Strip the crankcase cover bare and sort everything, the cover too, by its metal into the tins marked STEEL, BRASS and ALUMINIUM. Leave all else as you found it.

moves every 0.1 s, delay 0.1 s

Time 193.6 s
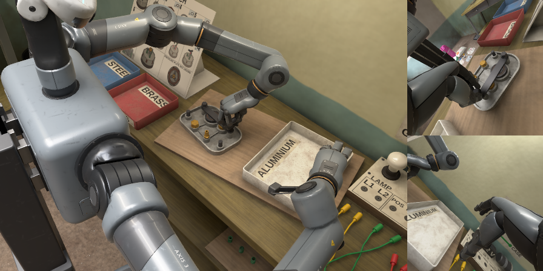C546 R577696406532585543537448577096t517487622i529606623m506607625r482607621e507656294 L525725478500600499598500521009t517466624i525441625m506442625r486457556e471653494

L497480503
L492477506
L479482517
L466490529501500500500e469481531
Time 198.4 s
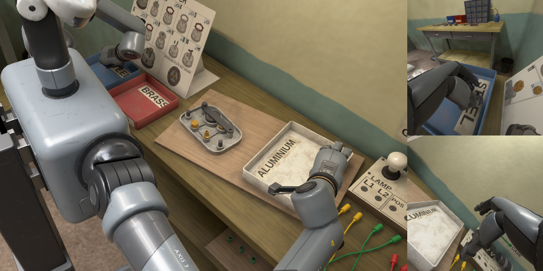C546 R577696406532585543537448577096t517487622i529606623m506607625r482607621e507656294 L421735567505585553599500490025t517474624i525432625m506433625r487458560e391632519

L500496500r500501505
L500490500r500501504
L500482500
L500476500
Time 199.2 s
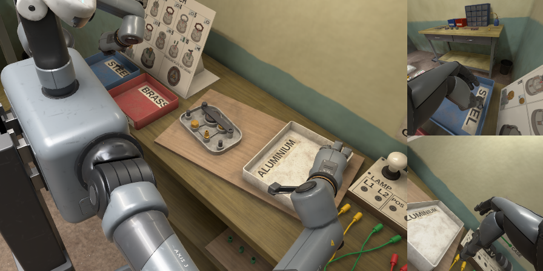C546 R577696406532585543537448577096t517487622i529606623m506607625r482607621e507656294 L424718564506585553599500490027t517475624i525432625m506432625r487460567e383628515

L548496466499506505500
L551499465497518512500
L549501465495530518500
L546500467493540521500
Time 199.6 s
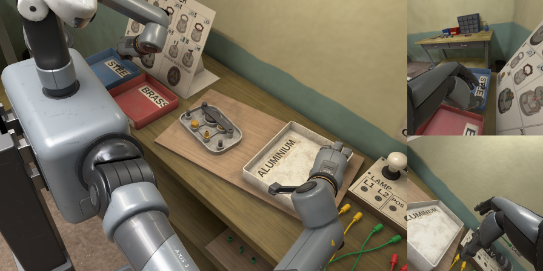C546 R578696406532585542537448577096t517487622i529606623m506607625r482607621e507656294 L445716549505587549595511471027t517475624i525432625m506431625r487460567e396627519

L541500470492544522500e528495504
L537500472491546521500e520491500
L536500474491548519500
L535500475491548517500
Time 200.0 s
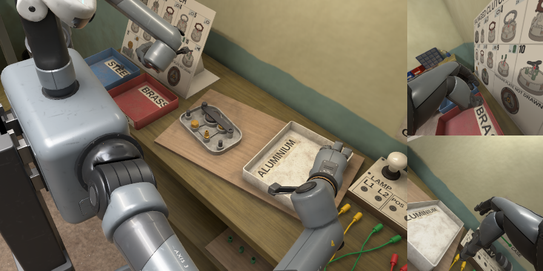C546 R577696405532585543537448577096t517487622i529606623m506607625r482607621e507656294 L463716535503594535548529417027t517475624i525432625m506431625r487460567e409626521

L534501475491548516500
L534501476491549514500
L535501475490550511500
L536501474489551509500e483493494
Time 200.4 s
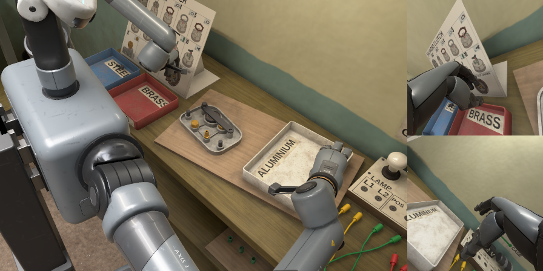C546 R577696406532585543537448577096t517487622i529606623m506607625r482607621e507656294 L478717523501598520472520406027t517475624i525432625m506431625r487460567e406622520

L538501473489550507500
L540500472490547505500
L538501473491540503500
L533501478492530501500
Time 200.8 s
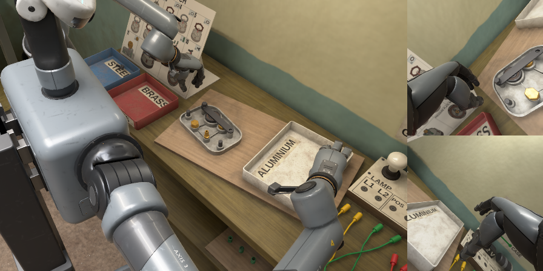C546 R577696406532585543537448577096t517487622i529606623m506607625r482607621e507656294 L495717510499600506415503448027t517475624i525432625m506431625r487460567e404620518

L524504485495518500500
L515509491497508499500
L507510495
L502505498
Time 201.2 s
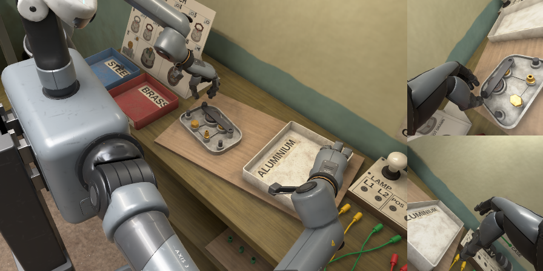C546 R577696406532585543537448577096t517487622i529606623m506607625r482607621e507656294 L504720503499600501405500470027t517475624i525432625m506431625r487460567e413620519

L500501500
hold
hold
hold
hold
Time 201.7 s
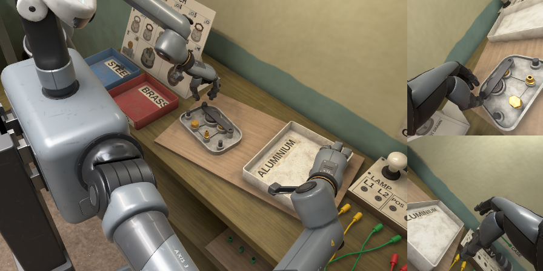C546 R577696406532585543537448577096t517487622i529606623m506607625r482607621e507656294 L504721503500600500405500469027t517475624i525432625m506431625r487460567e414620519

L500500501
hold
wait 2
L500506501
L501511501
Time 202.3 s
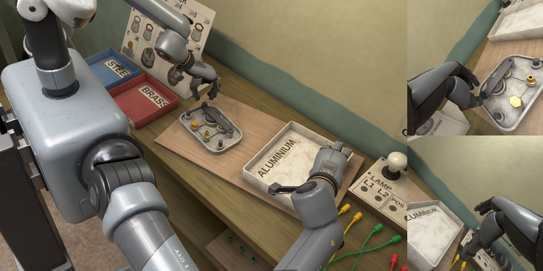C546 R577696406532585543537448577096t517487622i529606623m506607625r482607621e507656294 L504721504500600500405500469027t517475624i525432625m506431625r487460567e413620519

L501512501
L500511502
L500509501
L500508500t500496500i500504500m500503500
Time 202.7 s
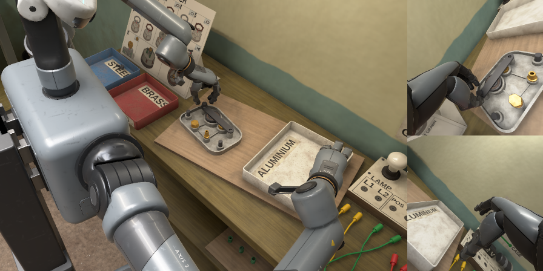C546 R577696406532585543537448577096t517487622i529606623m506607625r482607621e507656294 L504727504500600500405500469027t517475624i525432625m506431625r487460567e417623520

Lt500494500i499506500m500505500
Lt500494500i499506500m500505500
Lt500495500i499506500m500505500
Lt500495500i499506500m500505500
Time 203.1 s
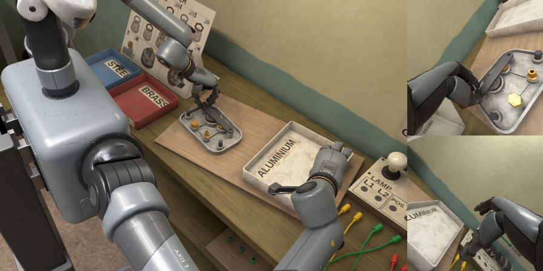C546 R577696406532585543537448577096t517487622i529606623m506607625r482607621e507656294 L505728504500600500405500469015t517469624i525438625m506437625r487460567e417623520

Lt500500499i499506500m500505500
L500500500i500501499m500505500
Lm500505500
Lm500506500
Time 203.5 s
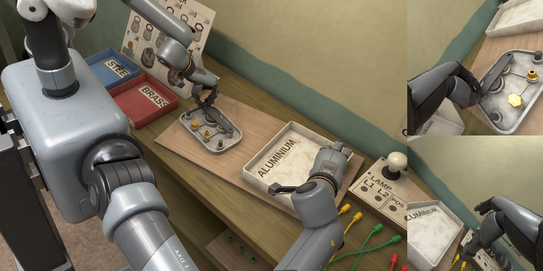C546 R577696406532585543537448577096t517487622i529606623m506607625r482607621e507656294 L505727504500600500405500469012t517470623i525440625m506442625r487460567e417623520

Lt501494499i499506499m500502499r500500499
Lt501490498i499508499m500502498r500500497
Lt501488497i499509498m500503497
Lm500504497r500500497
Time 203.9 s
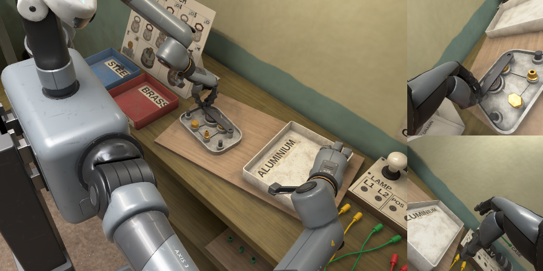C546 R577696406532585543537448577096t517487622i529606623m506607625r482607621e507656294 L505728504500600500405500469009t517468623i525442625m506443625r487459564e417623520

Lm500505497r500500497
Lm500505498r500500497
Lt501489497r500500497
hold
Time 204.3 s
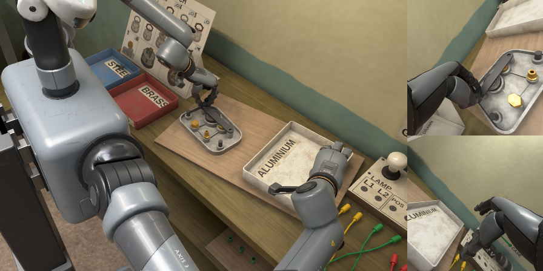C546 R577696406532585543537448577096t517487622i529606623m506607625r482607621e507656294 L505728504500600500405500469009t517468623i524442625m506444624r487459561e417623520

L499500500500499500500r500499497
L499500500500494500500
L500500501500487500500e506501500
L500500501500479500500r500499498
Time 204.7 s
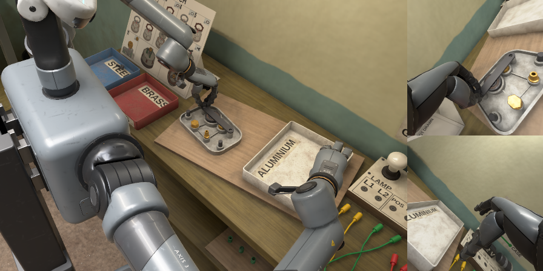C546 R577696406532585543537448577096t517487622i529606623m506607625r482607621e507656294 L505728504500600500408500460009t516468623i524442625m506444625r487458558e418624520

L500499501501472500500i499509497
L500500501501468499500t502488497r500499499
L500500501501465499500t502486496i499510497m500506497
L500499502500461500500t502484495e532506496
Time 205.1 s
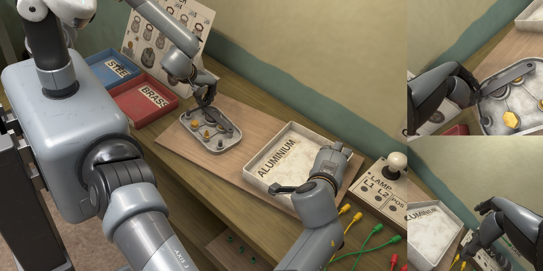C546 R577696406532585543537448577096t517487622i529606623m506607625r482607621e507656294 L505728504500600500431500427009t516468623i524442625m506444624r486457556e423626520

L500499502500457500500m500506497
L500500502501453500500
L500499501501450500500i499510496
L500499501501448500500
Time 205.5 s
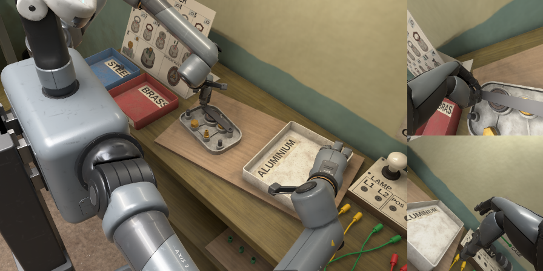C546 R577696406532585543537448577096t517487622i529606623m506607625r482607621e507656294 L504728505500600500503500400008t516468623i524443625m506444624r486457556e441632517

L500500501500447500500e528517490
L499499500500447500500
L499499500500447500500
L499499500500447500500
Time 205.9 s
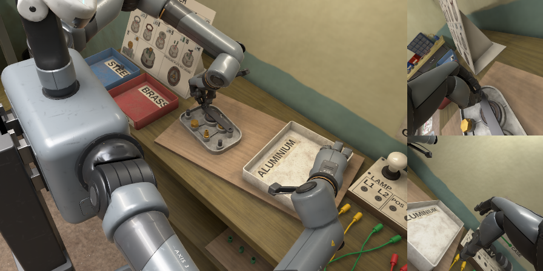C546 R578696406532585543537448577096t517487622i529606623m506607625r482607621e507656294 L504728505500600500574500433008t515468623i524443625m506444624r486457556e451640513

L500499500500447500500t504485495
L500499500501447500500
L499499499501448500500
L499499499500456499500
